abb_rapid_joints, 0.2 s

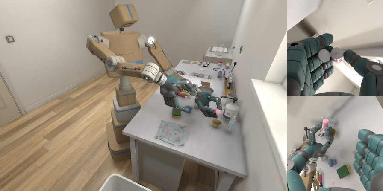R joints 79 -3 30 53 -71 98, 738 196 307, 19 75 -63, 30 -66 -69, 99, tips 0 -64 180, 43 61 183, 14 61 183, -14 61 183, -43 61 183. L joints 18 31 73 -86 11 -15, 759 421 178, 99 -12 -7, 14 75 65, 22, tips 0 33 181, 43 -15 183, 14 -15 183, -14 -15 183, -43 -15 183. Torso joints 508. Camera 1335 -271 750, -81 29 -51, 34 94 0
T_ROB_R: MoveAbsJ [78.7,-3.1,30.2,52.6,-70.6,98.0], vmax, fine, tool0;
T_ROB_R: g_MoveTo 98.8;
T_ROB_R: Set_thumb [0.0,-63.7,179.9];
T_ROB_R: Set_index [42.7,60.9,183.4];
T_ROB_R: Set_middle [14.2,60.9,183.4];
T_ROB_R: Set_ring [-14.2,60.9,183.4];
T_ROB_R: Set_little [-42.7,60.9,183.4];
T_ROB_L: MoveAbsJ [18.3,30.7,72.8,-86.4,11.4,-14.6], vmax, fine, tool0;
T_ROB_L: g_MoveTo 22.0;
T_ROB_L: Set_thumb [0.0,32.8,180.6];
T_ROB_L: Set_index [42.7,-15.0,183.3];
T_ROB_L: Set_middle [14.2,-15.0,183.2];
T_ROB_L: Set_ring [-14.2,-15.0,183.3];
T_ROB_L: Set_little [-42.7,-15.0,183.2];
Set_torso [508.1];

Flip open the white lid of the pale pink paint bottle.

T_ROB_R: MoveAbsJ [78.6,-3.2,30.3,52.6,-70.4,98.1], vmax, fine, tool0;
T_ROB_R: Set_thumb [0.0,-63.9,180.2];
T_ROB_R: Set_index [42.7,61.3,183.6];
T_ROB_R: Set_middle [14.2,61.3,183.6];
T_ROB_R: Set_ring [-14.2,61.3,183.6];
T_ROB_R: Set_little [-42.7,61.3,183.6];
T_ROB_L: MoveAbsJ [19.9,31.2,67.1,-63.4,11.3,-29.0], vmax, fine, tool0;
T_ROB_L: g_MoveTo 7.0;
T_ROB_L: Set_thumb [0.0,26.5,179.5];
T_ROB_L: Set_index [42.7,-12.7,182.3];
T_ROB_L: Set_middle [14.2,-9.6,181.3];
T_ROB_L: Set_ring [-14.2,-12.7,182.3];
T_ROB_L: Set_little [-42.7,-12.7,182.3];
